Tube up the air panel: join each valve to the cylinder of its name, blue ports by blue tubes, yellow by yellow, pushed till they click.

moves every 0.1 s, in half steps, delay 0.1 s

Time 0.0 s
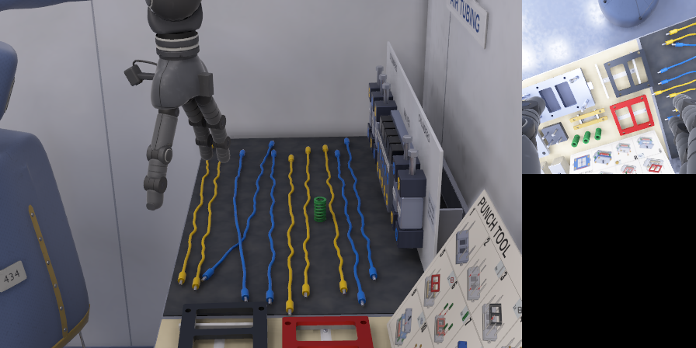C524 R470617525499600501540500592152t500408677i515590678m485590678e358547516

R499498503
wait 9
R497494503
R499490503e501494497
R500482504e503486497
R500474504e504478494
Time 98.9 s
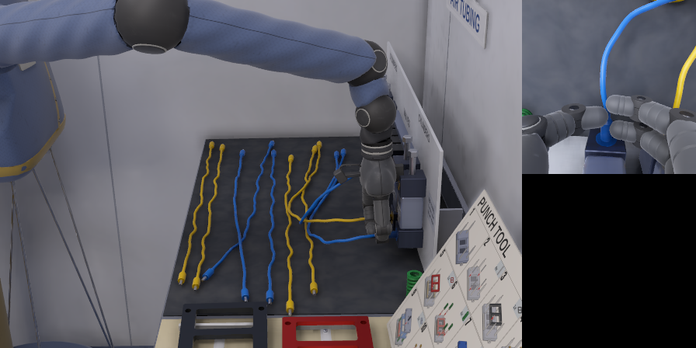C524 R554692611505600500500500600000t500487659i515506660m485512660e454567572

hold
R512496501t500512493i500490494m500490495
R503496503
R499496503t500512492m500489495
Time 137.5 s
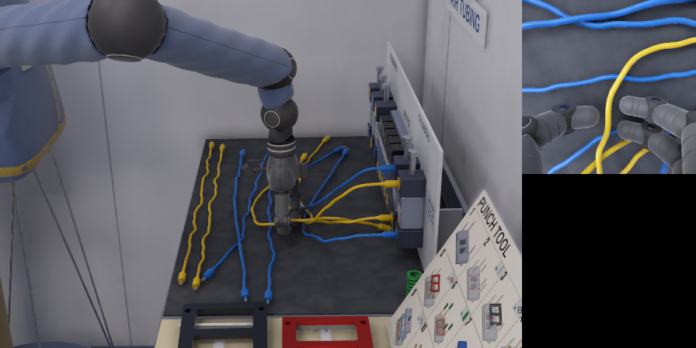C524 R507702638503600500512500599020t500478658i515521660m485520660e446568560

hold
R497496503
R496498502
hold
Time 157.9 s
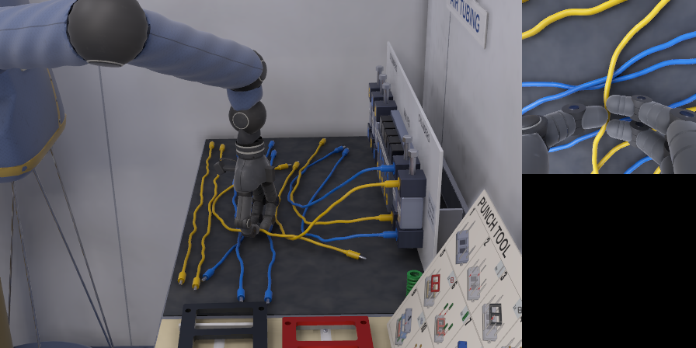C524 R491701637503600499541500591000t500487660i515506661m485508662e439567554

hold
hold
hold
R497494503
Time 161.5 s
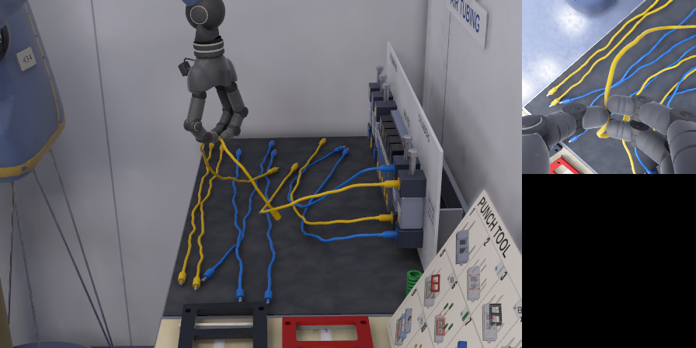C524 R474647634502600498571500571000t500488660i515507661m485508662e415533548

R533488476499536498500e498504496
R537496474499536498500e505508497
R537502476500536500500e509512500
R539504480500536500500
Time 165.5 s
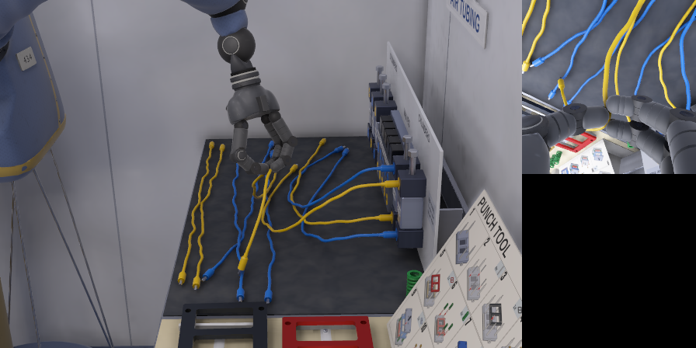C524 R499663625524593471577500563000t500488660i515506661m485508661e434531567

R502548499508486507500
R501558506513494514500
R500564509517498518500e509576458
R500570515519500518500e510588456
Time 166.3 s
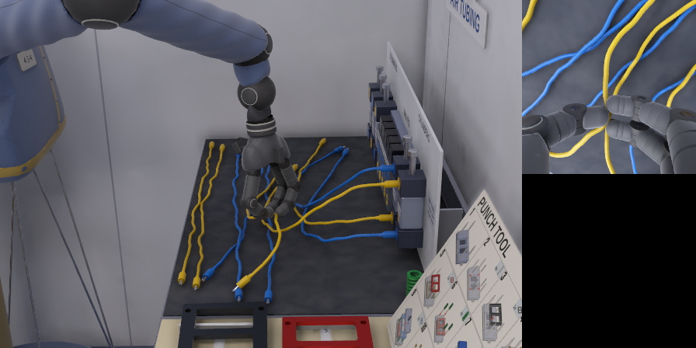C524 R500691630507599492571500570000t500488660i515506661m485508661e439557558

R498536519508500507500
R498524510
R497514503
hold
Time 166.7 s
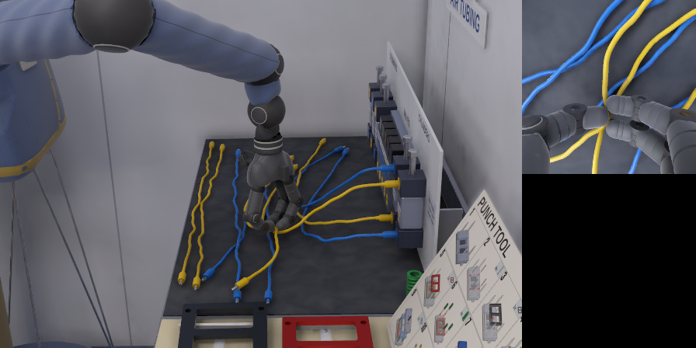C524 R500699633502600497571500570000t500488660i515506661m485508661e442563557

hold
hold
R499498503
hold
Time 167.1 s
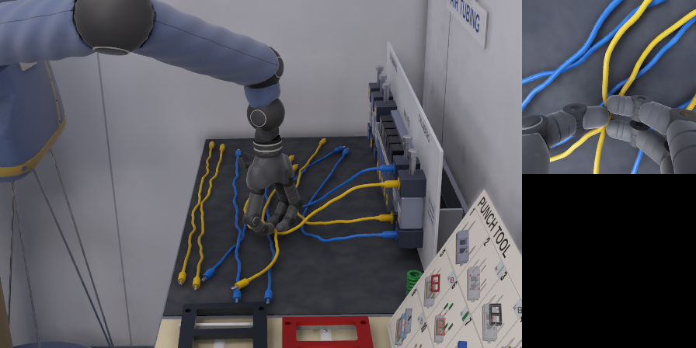C524 R500699633502600497571500570000t500488660i515506661m485508661e441563557

R499498503
hold
hold
R492492506500504500500
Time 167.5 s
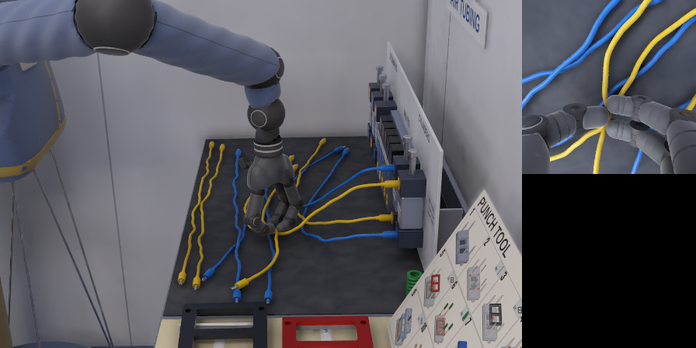C524 R500700633502600497571500570000t500488660i515506661m485508661e442564557

R484486508500508500500
R478484510500512500500
R477484513500516500500
R476488515500518500500
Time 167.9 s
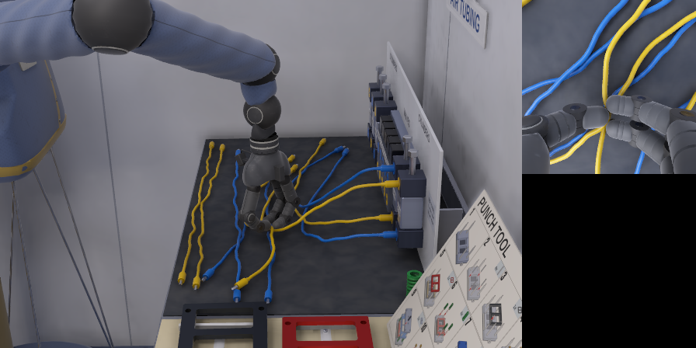C524 R497697635502600497576500565000t500488660i515506661m485508661e441563557

R476490520500522500500
R474496530500526500500
R472500535500530500500e513504514
R478504534500526500500
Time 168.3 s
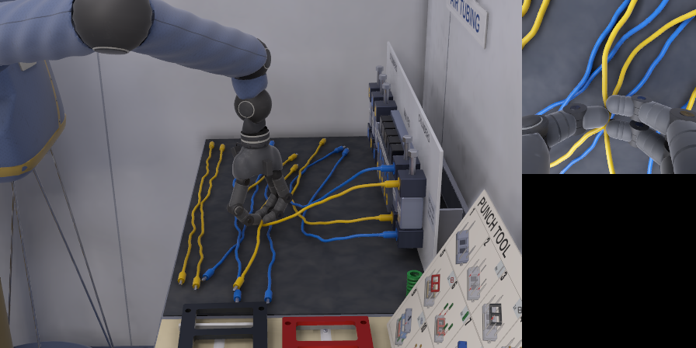C524 R493696639502600497585500553000t500488660i515506661m485508661e442563557

R485506529500520500500
R489510525501514502500
R493512523501512502500
R494512520
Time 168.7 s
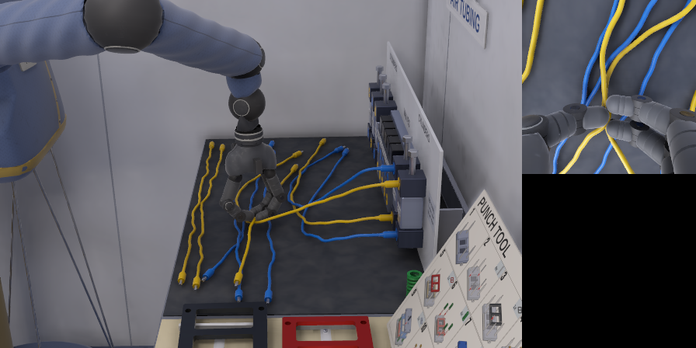C524 R489698645501600497592500539000t500488660i515506661m485508661e445564561

R495510518
hold
R498500505
hold
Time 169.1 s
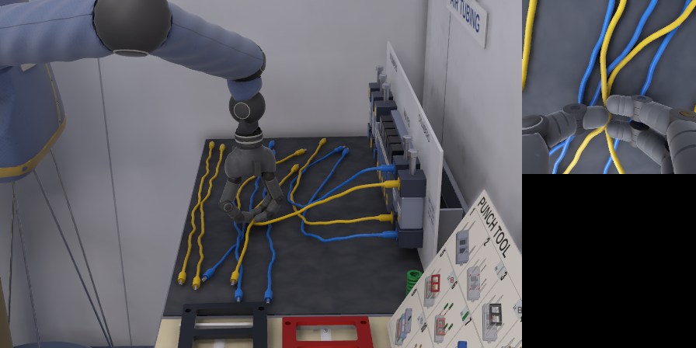C524 R489700648501600497593501536000t500488660i515506661m485508661e447566563

hold
hold
hold
hold
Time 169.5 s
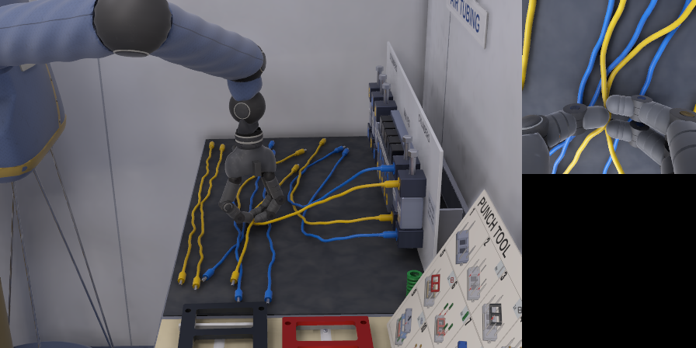C524 R489701648501600497593501536000t500488660i515506661m485508661e447566563

R498500501499500498500t500504497i500497498m500496497
Rt500494498i500508499m500507498
R496500502t500483500i500521500m500519499
R497500503t500478500i500525500m500522500
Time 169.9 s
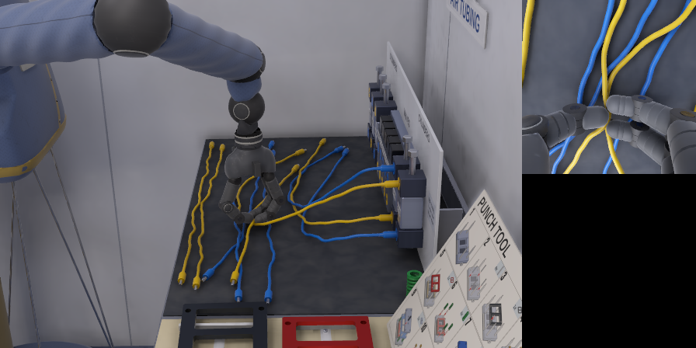C524 R489701648501600497593500536000t500488659i515507660m485509660e447566563

Rm500521500
R499496503m500511500
R498494501m500504500
R498492501
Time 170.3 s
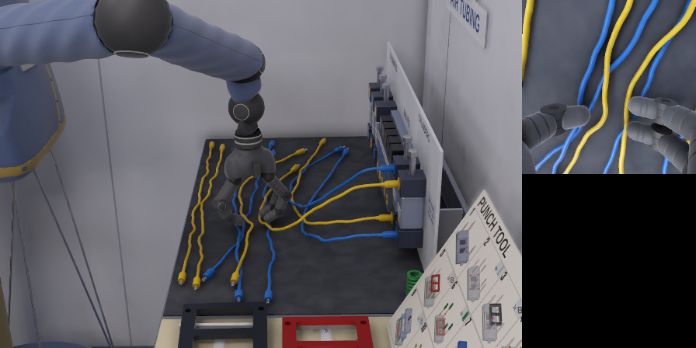C524 R489701648501600497593500536044t500466659i515532660m485533660e447566563

R498490501
R499488503
R499478503e495486498
R499468503
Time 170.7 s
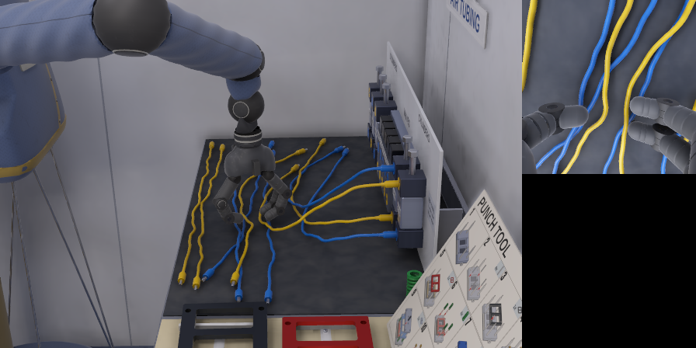C524 R489700648501600497593500536044t500466659i515532660m485533660e447566563

R498456501
R498450501
R499440503
R497436503e484466494
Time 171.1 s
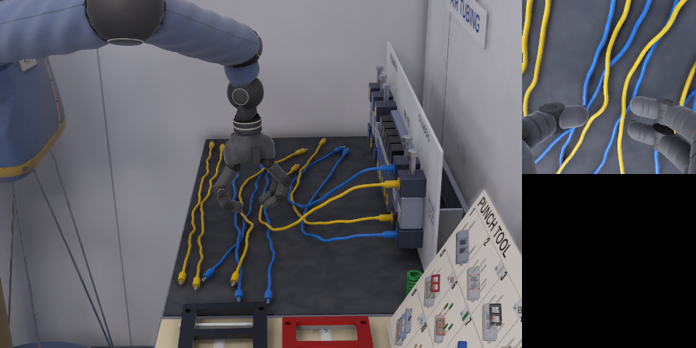C524 R489691648501600497593500536044t500466659i515532660m485533660e445561562

R497458503e489476496
R499484503
hold
hold
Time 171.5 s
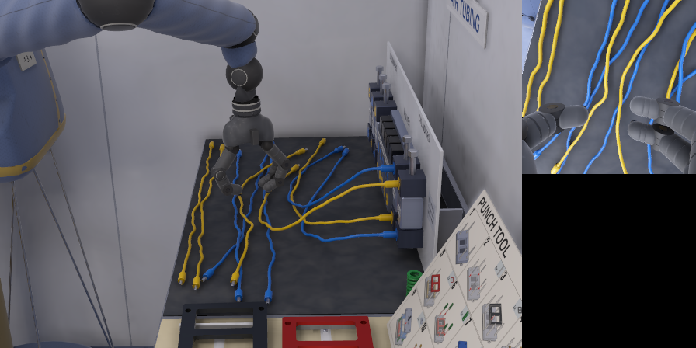C524 R489683648501600497593500536044t500466659i515532660m485533660e443555562

R502496519t500502500i500496500m500496500
R507490539t500510500i500488500m500488500
R514488559
R519488570500498500500t500505500i500495500m500495500e536490554
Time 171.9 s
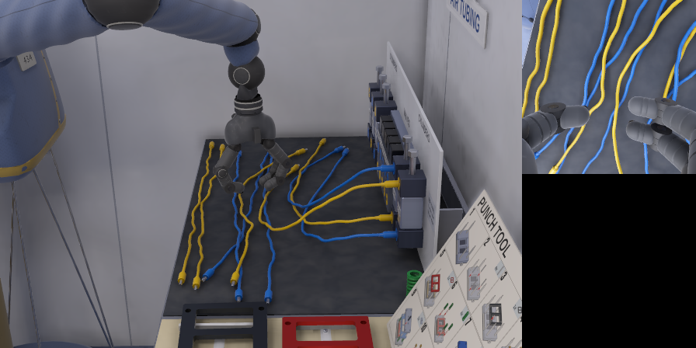C524 R490682652501600497593500536038t500468659i515528660m485529660e445555565

R520488572500486500500t500501500i500497500m500496500
R519488569500472500500t500501500m500498500
R515490561502466499500t500502500
R513492558502464499500t500500499
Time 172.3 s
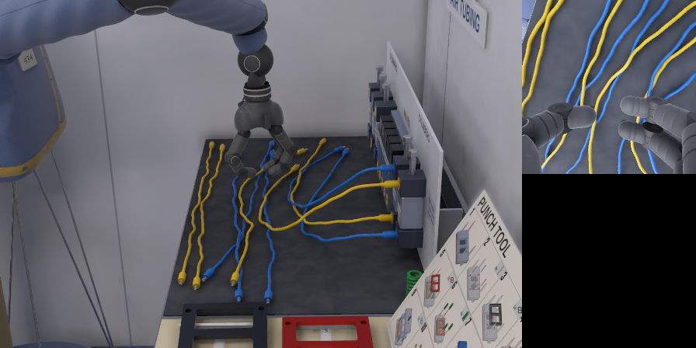C524 R495680667501600496589501546024t500474659i515521660m485521660e453552578

R514492553500464500500t500502499i500498499m500498499e523492545
R513494551499464498500t500503500i500500499m500499500e520490544
R512494550499464498500t500502499i500499499m500499499e518490543
R511494548500464500500t500501500i500501500m500501500
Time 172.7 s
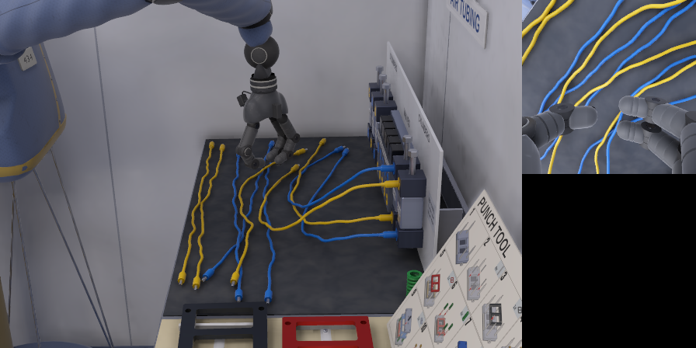C524 R498679678502600497573500568021t500476658i515520660m485520660e458550588

R510494546500466500500
R509496544500466500500
R511496543500464500500
R509496544502464499500
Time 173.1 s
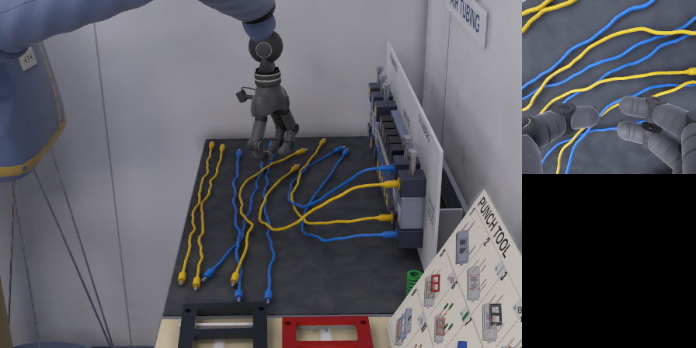C524 R501679689503600498550501587020t500477658i515520660m485520660e463548599

R509498542502466499500e510492535
R509498542500464500500e511492539
R509496544499464498500e512500536
R509498544499464498500e512502536
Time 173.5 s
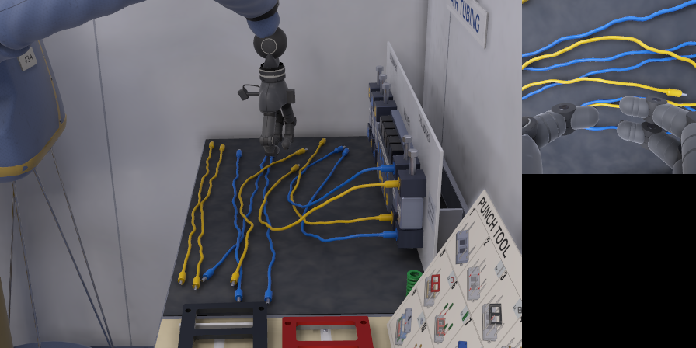C524 R504679697503600499527500596021t500477658i515521660m485521660e464547606

R510500541500466500500e511498537
R509500542500466500500
R509500542500464500500
R509500544500464500500
